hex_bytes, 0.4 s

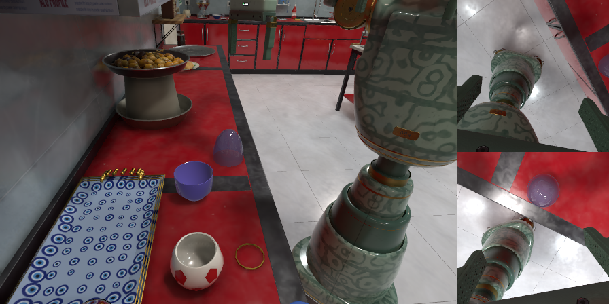R 58 146 706, -1 100 -8, -70 4 71, 110. L 269 20 455, 0 100 0, -77 0 64, 110. Camera 475, 2 55 84, 100 -3 0

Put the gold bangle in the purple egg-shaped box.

8DAA5D9648D88E19DB000800800800800800800000
